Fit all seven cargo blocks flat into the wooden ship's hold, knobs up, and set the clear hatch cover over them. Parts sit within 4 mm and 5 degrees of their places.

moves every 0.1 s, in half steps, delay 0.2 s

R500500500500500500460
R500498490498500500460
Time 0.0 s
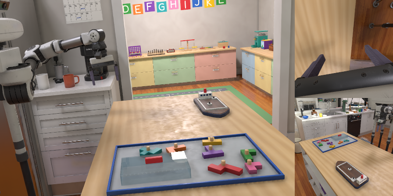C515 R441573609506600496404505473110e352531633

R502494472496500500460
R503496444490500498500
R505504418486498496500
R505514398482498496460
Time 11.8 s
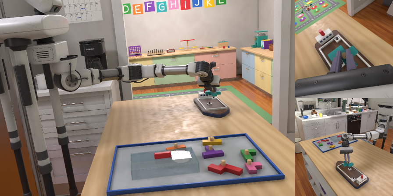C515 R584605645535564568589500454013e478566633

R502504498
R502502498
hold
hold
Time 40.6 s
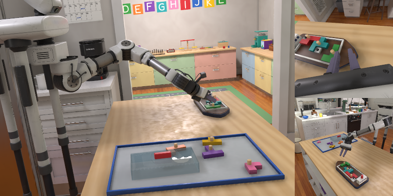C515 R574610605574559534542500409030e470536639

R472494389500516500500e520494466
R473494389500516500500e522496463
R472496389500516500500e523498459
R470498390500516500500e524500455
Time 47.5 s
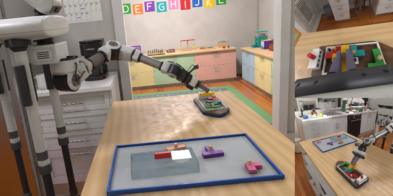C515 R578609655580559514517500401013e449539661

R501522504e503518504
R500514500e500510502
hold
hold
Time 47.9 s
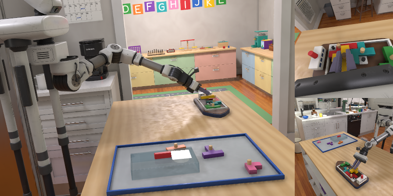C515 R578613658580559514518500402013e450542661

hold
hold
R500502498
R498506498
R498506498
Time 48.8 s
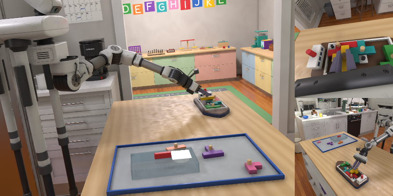C515 R578615658580559514518500402013e450544661

R500512500
R500512498
R500510500
R500510500
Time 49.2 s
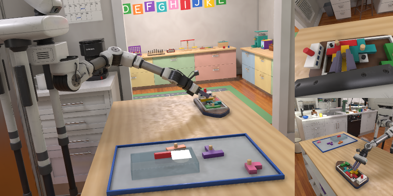C515 R578618658580559514518500402013e450546662

R500510500
hold
R500502500
hold
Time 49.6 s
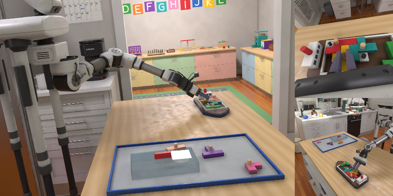C515 R578619657580559514518500402013e450548662

hold
R500500500500500500510
R500500500500500500507
hold
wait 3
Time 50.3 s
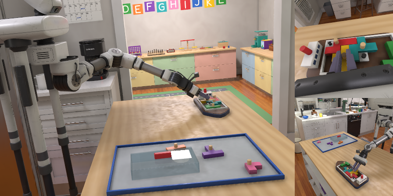C515 R578620657580559514518500402022e450548662

R500490500
R500472500
R496460478500504500500e497462494
R489464439500512500500e495462495
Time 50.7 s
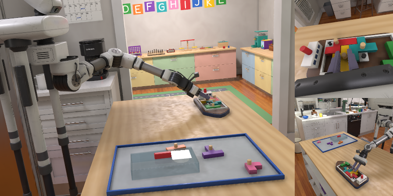C515 R578618658580559514518500402020e450546662

R484474401500518500510e493472497
R478480380500522500500e496482499
R476484368500524500500e501488496
R475490364500526500500e507492493
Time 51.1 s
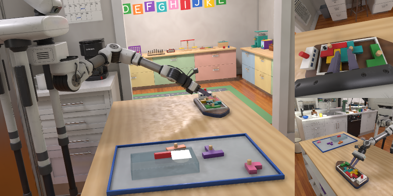C515 R575611643581559507509500400020e449540661

R475494362500526500500e514496489
R475492364500526500500e518496487
R473494365500526500500e521496484
R473496365500526500500e529498478
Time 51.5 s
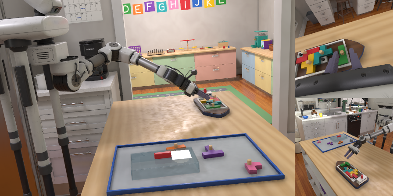C515 R570609615581559492490500400030e451539659

R473496363500526500500e534500473
R473498363500526500500e537502469
R471498365500526500500e540502464
R471498365500526500500e543502459
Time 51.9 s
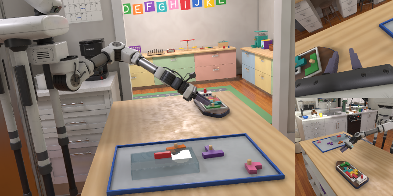C515 R564608586578559478472500404030e458539654

R471500365500526500500e546502453
R471502365498526500500e547506449
R471502365498526500500e548506442
R471502365500526500500
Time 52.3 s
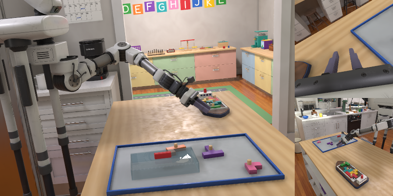C515 R559608558572559464455501411030e468539645

R471504365500526500500
R471506365500524500500e546506429
R473508375500524500500e541502425
R473510389500522500500e534502431
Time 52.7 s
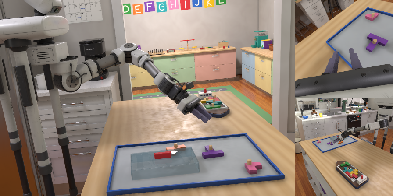C515 R553608530564558451439500421030e478542631

R480512414500516500500e526510444
R487512441500510500500
R492514467500506500500
R497514486
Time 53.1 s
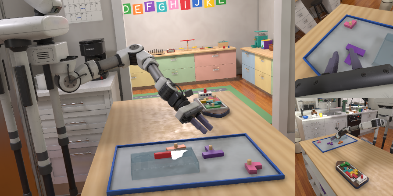C515 R548611508557559443429500430030e483543618

R499510496
hold
R500500502
hold
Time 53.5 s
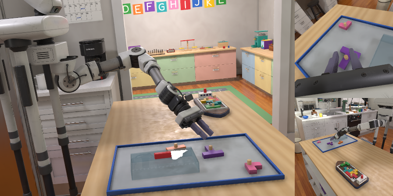C515 R547613505556559441427500431030e484545617

hold
R507518493
R512536488
R510546488
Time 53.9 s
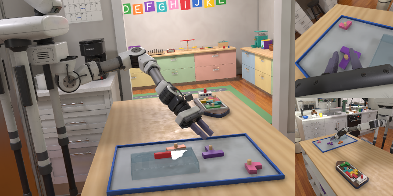C515 R548613505556559441428500431030e485546617

R505542495
R502530500e503520495
R500518502e502510498
R500506500
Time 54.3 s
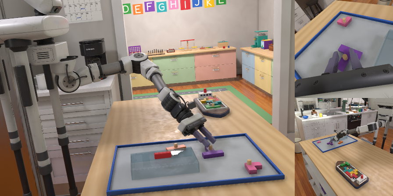C515 R549622503556559441427500431030e486554615

hold
hold
R500500500500500500470
hold
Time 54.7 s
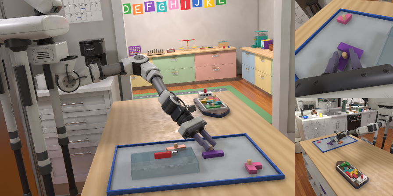C515 R549623504556559441427500431030e486555615

hold
hold
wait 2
R500500500
R500488500
